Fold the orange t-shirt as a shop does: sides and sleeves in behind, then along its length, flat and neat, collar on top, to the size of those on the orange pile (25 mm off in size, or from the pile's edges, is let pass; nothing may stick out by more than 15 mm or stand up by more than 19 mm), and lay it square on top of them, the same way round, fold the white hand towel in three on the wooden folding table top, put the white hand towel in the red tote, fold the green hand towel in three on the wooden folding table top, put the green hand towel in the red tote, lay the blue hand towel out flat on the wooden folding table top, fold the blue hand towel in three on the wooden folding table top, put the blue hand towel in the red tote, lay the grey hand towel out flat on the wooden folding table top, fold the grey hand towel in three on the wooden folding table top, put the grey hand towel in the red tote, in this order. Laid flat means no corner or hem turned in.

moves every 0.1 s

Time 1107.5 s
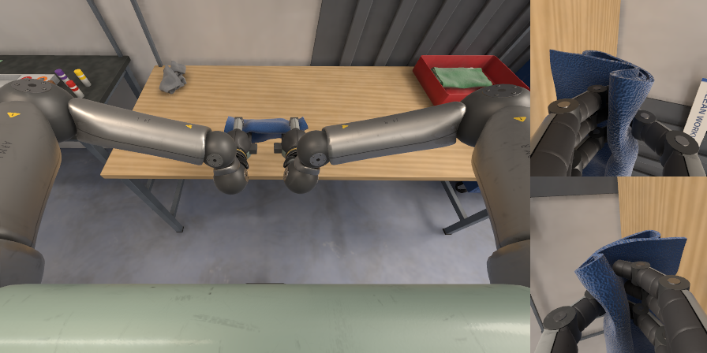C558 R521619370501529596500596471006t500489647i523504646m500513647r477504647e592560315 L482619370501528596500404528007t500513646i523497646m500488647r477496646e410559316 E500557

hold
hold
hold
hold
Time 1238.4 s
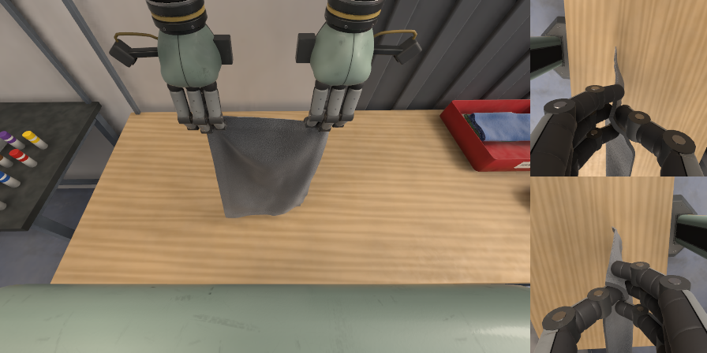C558 R525565321500600500501500400000t500495643i523502645m500512648r477502644e590482281 L476565321500600500499500600001t500506643i523496645m500487648r477495644e409485286 E500557

hold
hold
hold
hold
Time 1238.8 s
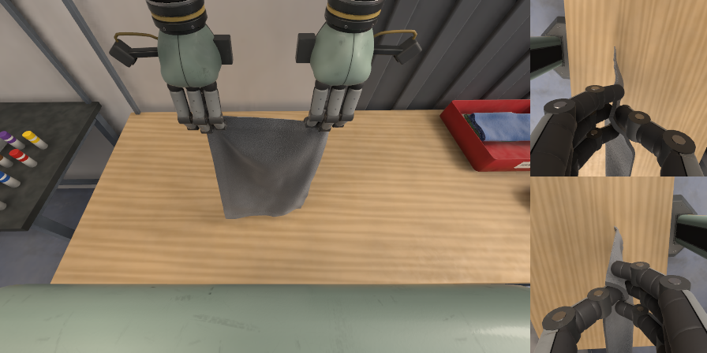C558 R525565321500600500501500400000t500495643i523502645m500512648r477502644e590482281 L476565321500600500499500600001t500506643i523496645m500487648r477495644e409485286 E500557

hold
hold
hold
hold
R502499494499500500500 L498500494499500500500
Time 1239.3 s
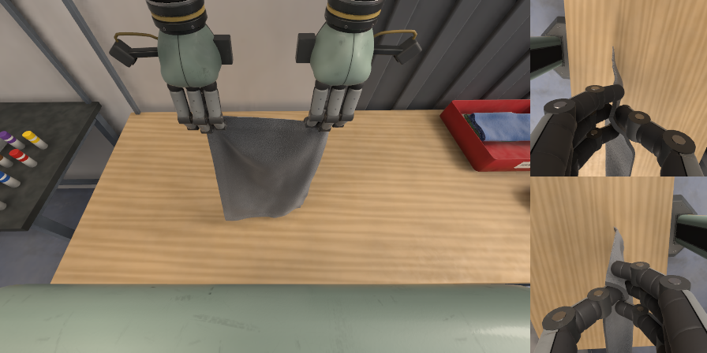C558 R525565321500600500501500400000t500495643i523502645m500512648r477502644e590482281 L476565321500600500499500600001t500506643i523496645m500487648r477495644e409485286 E500557

R503500489498500500500 L497500488498500500500e499497494
R503500485496500500500 L496500484496501500500e499494491
R504500482495500500500 L497500482495501500500e498496494
R504501481495500500500 L497501480495500500500
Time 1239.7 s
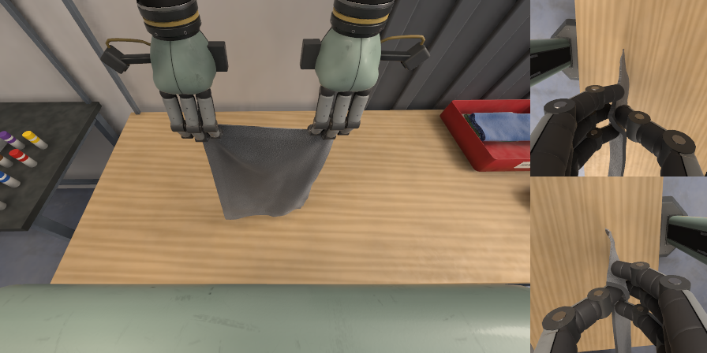C558 R526565316500600496501496400000t500495643i523502645m500512648r477502644e592483281 L475565316500600495500505600001t500506643i523496645m500487648r477495644e407484283 E500557

R503502480495500500500 L497502480495500500500
R501501480495500500500 L498501480495500500500
R500501479495500500500 L499501479496500500500
R501501478496500500500 L500501478496500500500
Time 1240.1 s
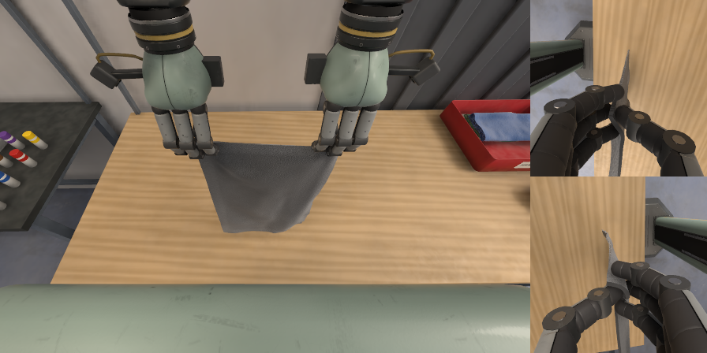C558 R527566307500599488501488401000t500495643i523502645m500512648r477502644e595484280 L474566306500599488500512599001t500506643i523496645m500487648r477495644e404485282 E500557

R501501478496500500500 L500501478496500500500
R501501479496500500500 L500501478495500500500
R500501479496500500500 L500501479495500500500
R500501479495500500500e505502499 L500501480496500500500
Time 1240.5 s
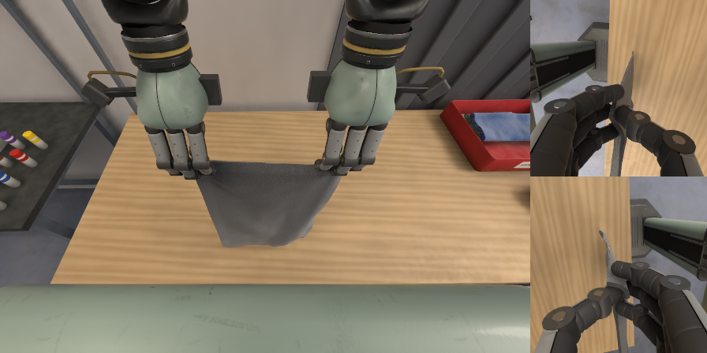C558 R527567299500599483501483401000t500495643i523502645m500512648r477502644e598486280 L474567299500598482500518598001t500505643i523496645m500487648r477495644e402487283 E500557

R500501479495500500500e505502498 L500501479496500500500
R500501478496500500500 L500501478496500500500
R500502478496500500500 L500502478496500500500e496502499
R500502479495500500500 L500502479495500500500e496503501
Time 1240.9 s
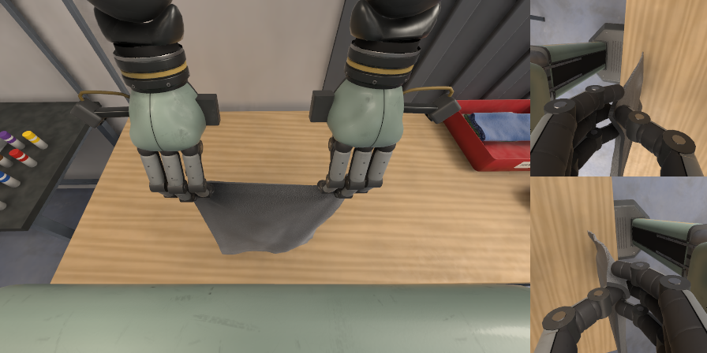C558 R527568289500597476501476403000t500495643i523502645m500512648r477502644e601487280 L474568288500597476500524597001t500505643i523496645m500487648r477495644e399488283 E500557

R501502480495500500500 L500502479495500500500e495509507
R500502480495500500500 L500503479495500500500e494511508
R500503480495500500500 L500503480495500500500
R500505481496500500500 L499504481496500500500
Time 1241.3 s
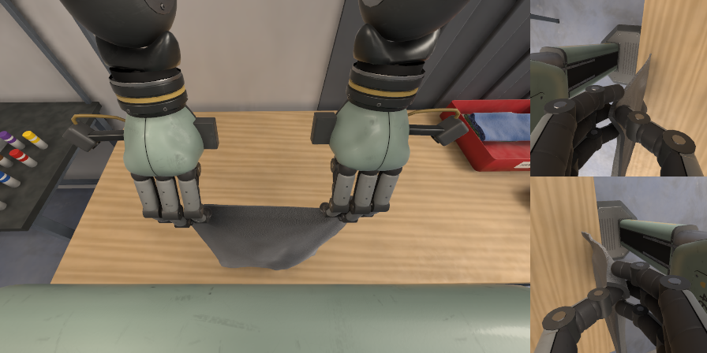C558 R527569281500595470501470405000t500495643i523502645m500512648r477502644e603490281 L474569281500595470500530595001t500505643i523496645m500487648r477495644e397492285 E500557

R501505482497501500500 L500505483497500500500
R500506485498500500500 L500506485498500500500
R500506488 L500506488
R500503493499500500500 L500504494
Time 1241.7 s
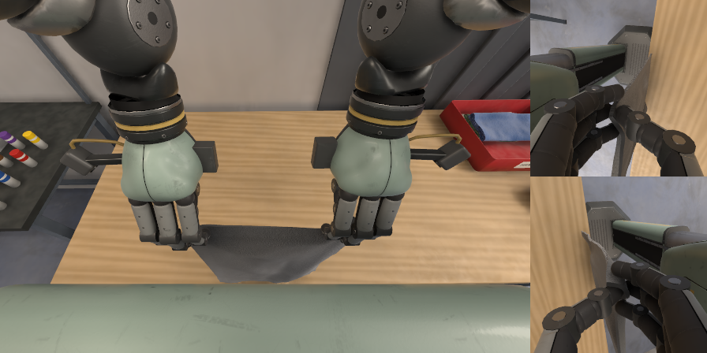C558 R527572274500594466501466406000t500496643i523502645m500512648r477502644e605492283 L474572274500594466500534594001t500505643i523496645m500487648r477495644e395494286 E500557

hold
R500500499
hold
L500499498
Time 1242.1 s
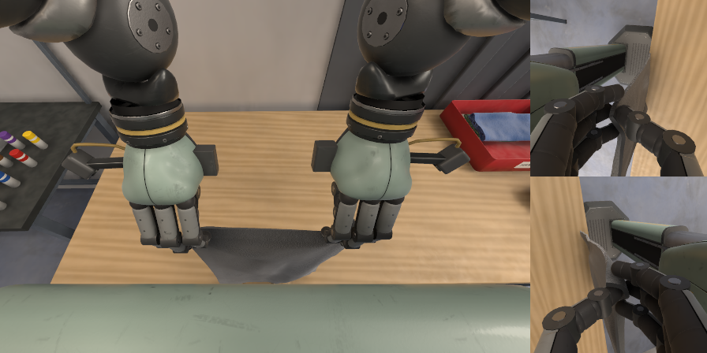C558 R527572274500594465501465406000t500496643i523502645m500512648r477502644e605493283 L474572274500594466500534594001t500505643i523496645m500487648r477495644e395495287 E500557

hold
hold
hold
hold
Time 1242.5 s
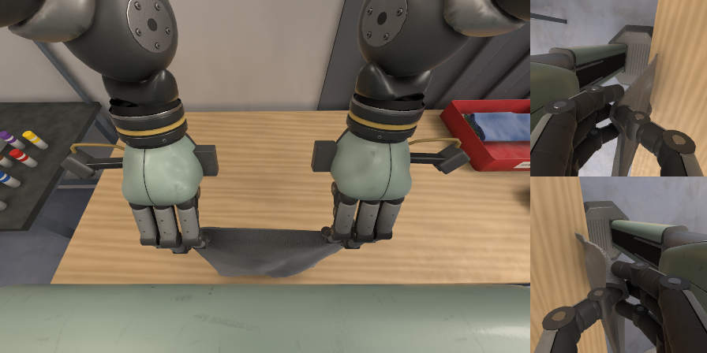C558 R527572274500594465501465406000t500496643i523502645m500512648r477502644e605493283 L474572273500594466500534594001t500505643i523496645m500487648r477495644e395495287 E500557

hold
hold
hold
hold
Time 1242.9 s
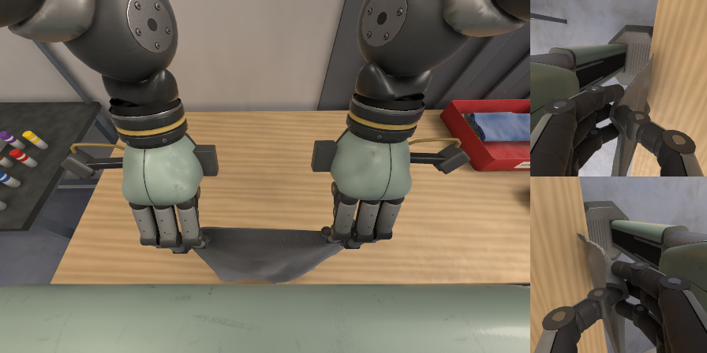C558 R527572274500594465501465406000t500496643i523502645m500512648r477502644e605493283 L474572273500594466500534594001t500505643i523496645m500487648r477495644e395495287 E500557

hold
hold
hold
hold
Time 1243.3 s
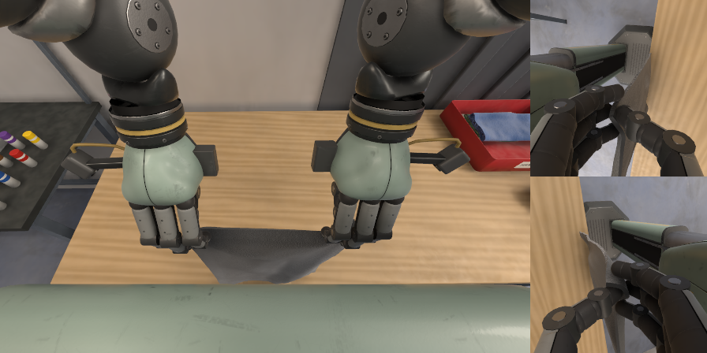C558 R527572274500594465501465406000t500496643i523502645m500512648r477502644e605493283 L474572273500594466500534594001t500505643i523496645m500487648r477495644e395495287 E500557

hold
hold
hold
hold
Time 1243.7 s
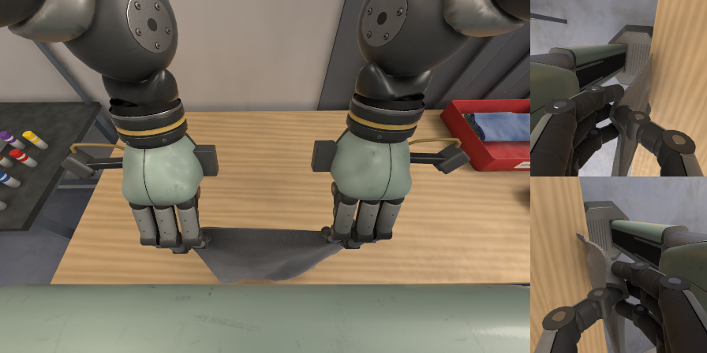C558 R527572274500594465501465406000t500496643i523502645m500512648r477502644e605493283 L474572273500594466500534594001t500505643i523496645m500487648r477495644e395495287 E500557

hold
hold
hold
hold
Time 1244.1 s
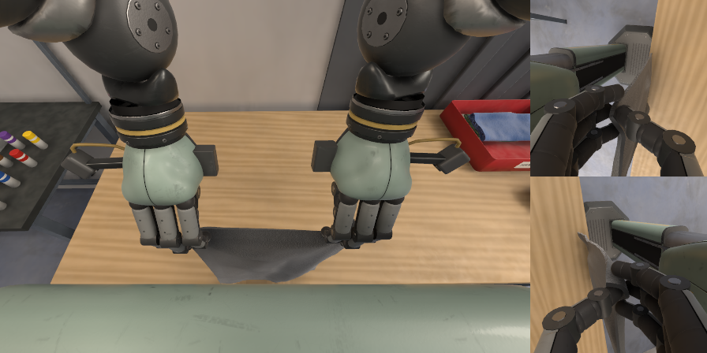C558 R527572274500594465501465406000t500496643i523502645m500512648r477502644e605493283 L474572273500594466500534594001t500505643i523496645m500487648r477495644e395495287 E500557

hold
hold
hold
hold
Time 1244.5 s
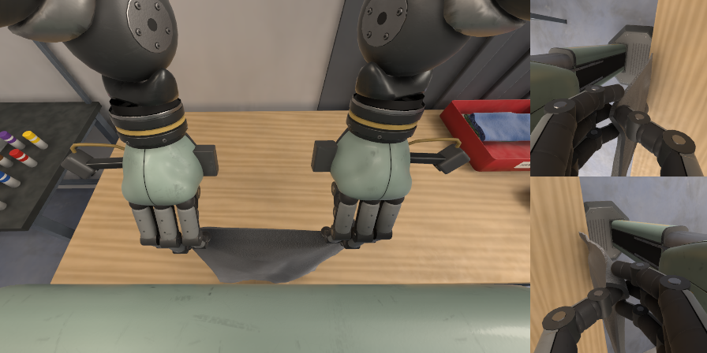C558 R527572274500594465501465406000t500496643i523502645m500512648r477502644e605493283 L474572273500594466500534594001t500505643i523496645m500487648r477495644e395495287 E500557

hold
hold
hold
hold
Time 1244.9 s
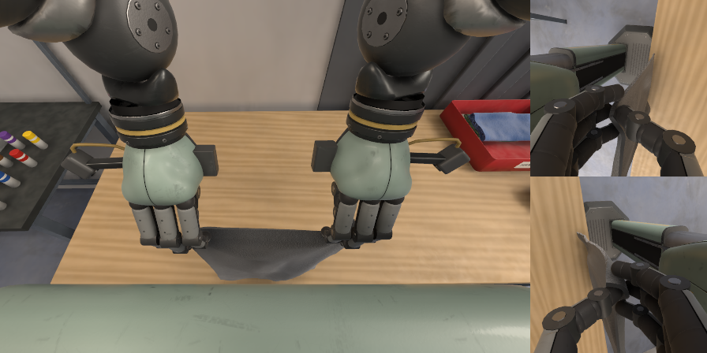C558 R527572274500594465501465406000t500496643i523502645m500512648r477502644e605493283 L474572273500594466500534594001t500505643i523496645m500487648r477495644e395495287 E500557

hold
hold
hold
hold
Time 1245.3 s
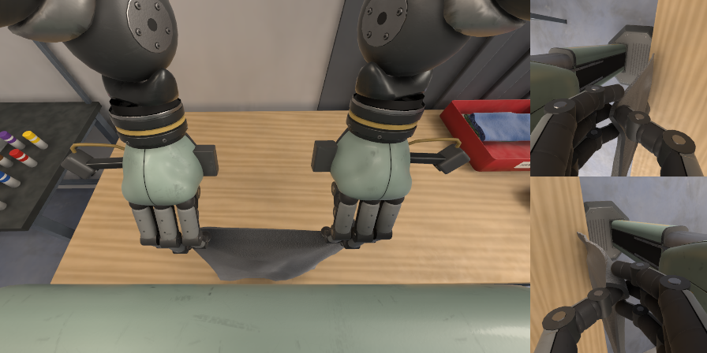C558 R527572274500594465501465406000t500496643i523502645m500512648r477502644e605493283 L474572273500594466500534594001t500505643i523496645m500487648r477495644e395495287 E500557

hold
hold
hold
hold
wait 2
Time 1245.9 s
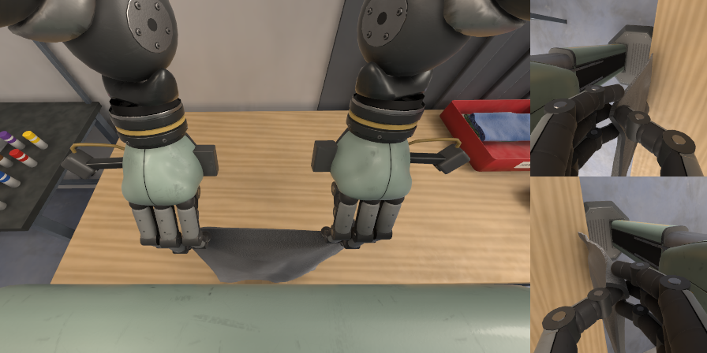C558 R527572274500594465501465406000t500496643i523502645m500512648r477502644e605493283 L474572273500594466500534594001t500505643i523496645m500487648r477495644e395495287 E500557

R500504503501500500500 L500504503
R499509507502500500500 L500509507501500500500
R500512512502500500500 L499512511502500500500
R500512515503500500500 L499512514
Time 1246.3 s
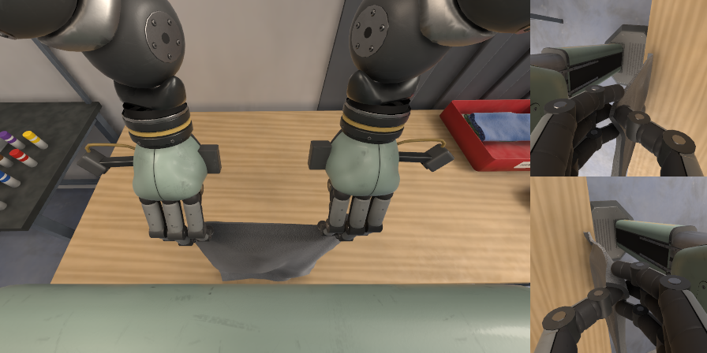C558 R527576278500595468501468405000t500496643i523502645m500512648r477502644e604493285 L474576278500595467500533595001t500505643i523496645m500487648r477495644e396496288 E500557

R500510516504500500500 L500511517503500500500
R500510518504500500500e493498504 L500510519504500500500
R500510519504500500500e492498504 L500510519505500500500
R499510520504500500500e492500506 L500510519505500500500
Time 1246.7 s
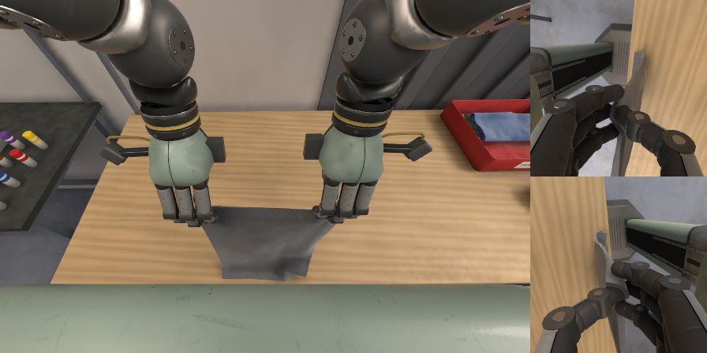C558 R527580286500596472501472404000t500495643i523502645m500512648r477502644e601493287 L474580285500596472500528596001t500505643i523496645m500487648r477495644e399496291 E500557

R499510519504500500500e493501507 L500510519504500500500
R500512518504500500500 L500512518504500500500
R500513517504500500500 L500514517504500500500
R500515516504500500500 L500515516504500500500
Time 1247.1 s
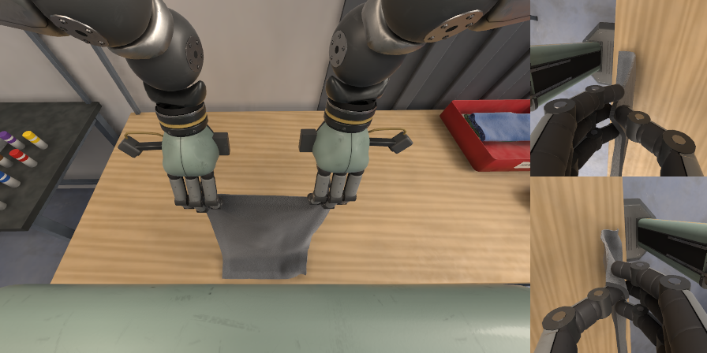C558 R527587295500597478501478403000t500495643i523502645m500512648r477502644e598494290 L474587295500597477500523597001t500505643i523496645m500487648r477495644e401498294 E500557

R500515516504500500500 L500515516504500499500e505504506
R500516516504500500500 L500516515504500500500e505504506
R500516515504500500500 L500516515503500500500e505506508
R500516515504501500500 L500516515503500500500e505507509
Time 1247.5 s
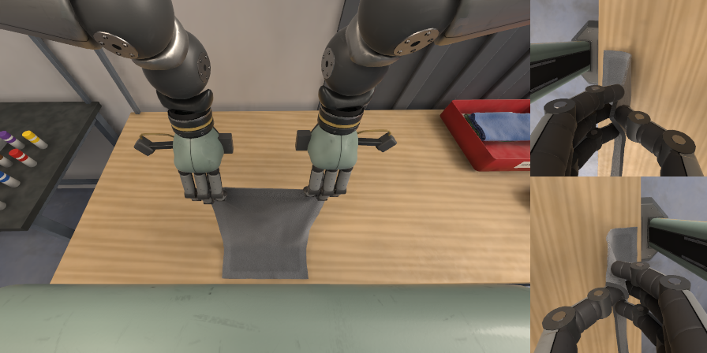C558 R527594303500599483501483401000t500495643i523502645m500512648r477502644e596497294 L474594302500598482500518598001t500505643i523496645m500487648r477495644e403500297 E500557

R500516516503500500500 L500516516504500500500e505507509
R500517515503500500500 L500516515504500500500e505507509
R499516515504500500500 L500516515504500500500e504507508
R500516515504500500500 L500516515504500500500e505508508
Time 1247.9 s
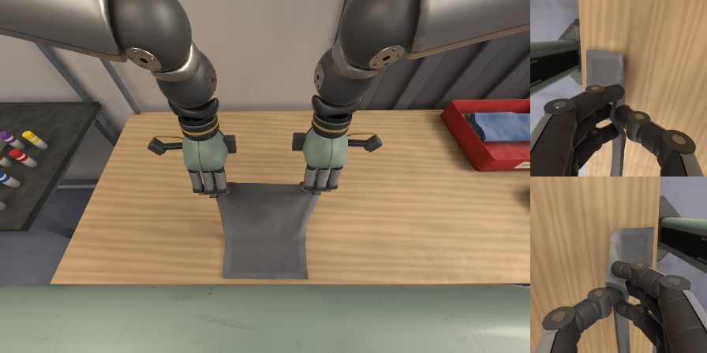C558 R527601309500599487501487401000t500495643i523502645m500512648r477502644e594500298 L474601309500599486500514599001t500505643i523496645m500487648r477495644e405503300 E500557

R500516515504500500500 L500516515504500500500e505509509
R500516515504500500500 L500516516504500500500e505507508
R500516516504500500500 L500517515503499500500
R500516516503500500500 L500516515503500500500
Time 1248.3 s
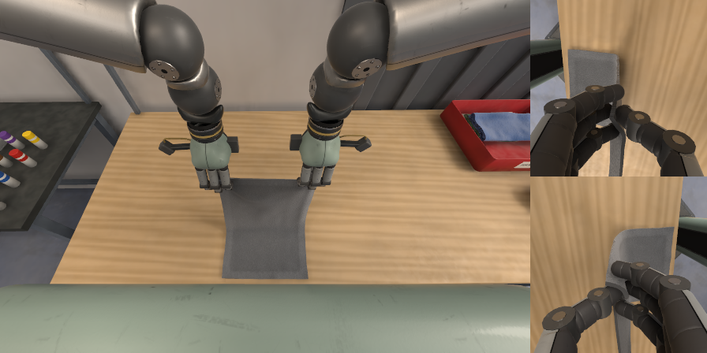C558 R527609318500600493501493400000t500495643i523502645m500512648r477502644e591503302 L474609317500600491499509600001t500505643i523496645m500487648r477495644e408506304 E500557

R500516515503500500500 L500516515504500500500
R500516515504501500500 L500516516504500500500
R500516515504500500500 L500516515503500500500
R500516516503500500500 L500516515503500499500
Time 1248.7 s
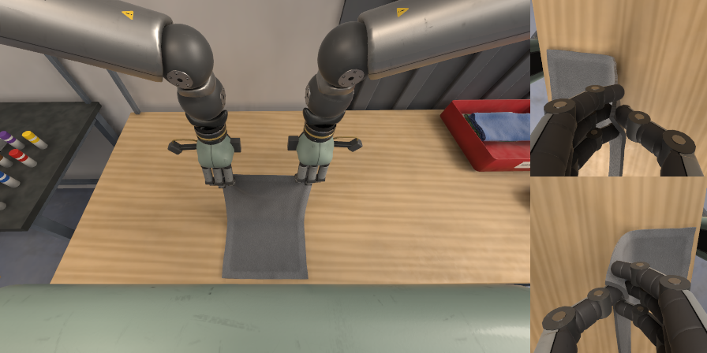C558 R527615324500600497501497400000t500495643i523502645m500512648r477502644e589508305 L474616324500600496500504600001t500505643i523496645m500487648r477495644e410510307 E500557

R500516516502500500500e493509508 L500517515503500500500
R499516516502500501500e493509508 L500516516502500500500
R500516516 L500516516502500500500
R500517515502500500500 L499516516
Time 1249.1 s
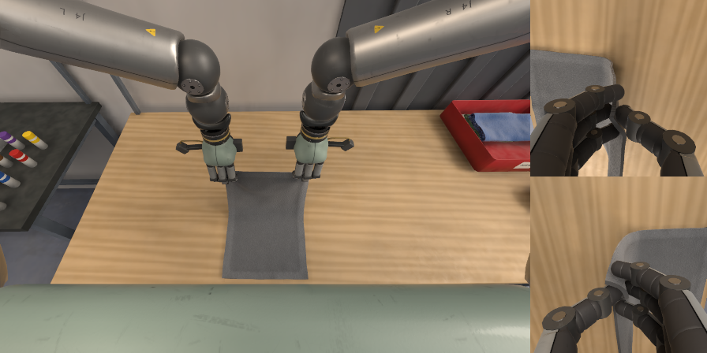C558 R527624332500600499500499400000t500495643i523502645m500512648r477502644e587512309 L474624332500600499500501600001t500506643i523496645m500487648r477495644e412515310 E500557

R500517515503500500500 L500517515502500500500
R500516516 L500516515
R500515516502500500500 L500516515502500500500
R500516516502500500500 L500516516502500500500
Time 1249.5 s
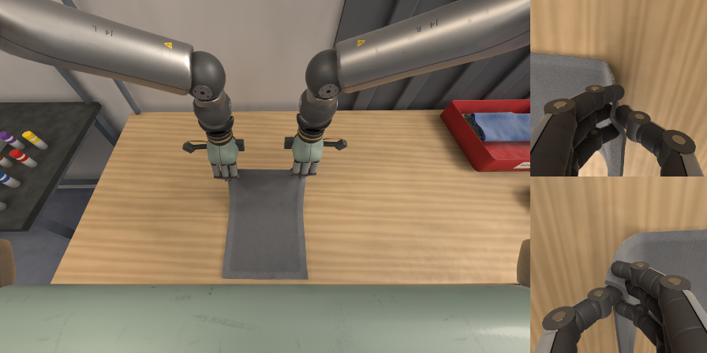C558 R527632340500600502501502400000t500495643i523502645m500512648r477502644e584517312 L474632339500600501500499600001t500506643i523496645m500487648r477495644e415520313 E500557

R500516516502500500500 L500516516502500500500
R500516516502500500500 L500516515502500500500
R500516515502500500500 L500516515502500500500e507509505
R500516515502500500500 L500516516502500499500
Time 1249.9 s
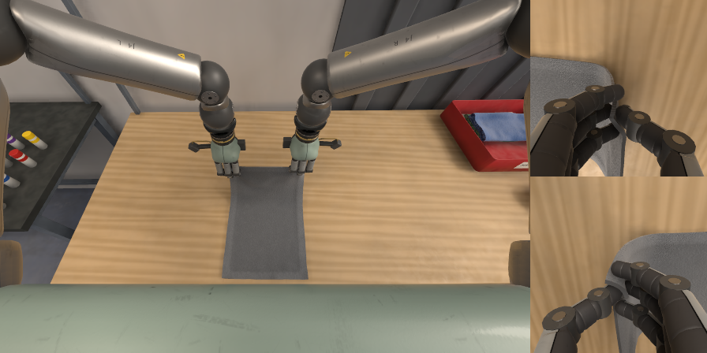C558 R527638346500600504501504400000t500495643i523502645m500512648r477502644e581523315 L474638346500600503500497600001t500506643i523496645m500487648r477495644e418525316 E500557

R500516516502500500500e497522507 L500516516502500500500
R499516516502500500500 L500516515502500500500
R500517515502500500500 L500517515502500500500
R500516516502500500500 L500516516502500500500
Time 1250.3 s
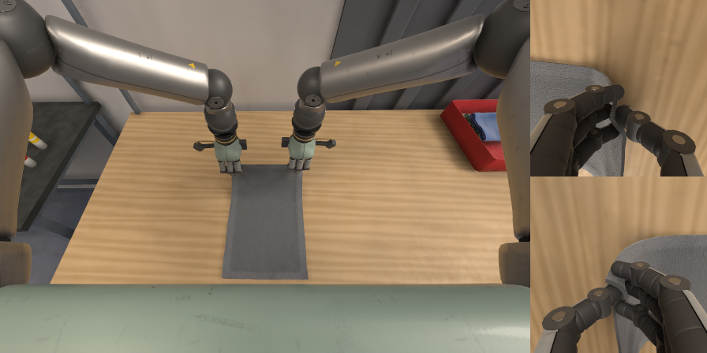C558 R527645354500600506501506400000t500495643i523502645m500512648r477502644e579530317 L474646353500600505500495600001t500506643i523496645m500487648r477495644e421530318 E500557

R500516516502500500500 L500516516503500500500e506518505
R500515516502500500500e494519505 L500516516e502522504
R500516516502500500500e497523504 L500516516502500500500
R500516516502500500500e494522504 L500516516
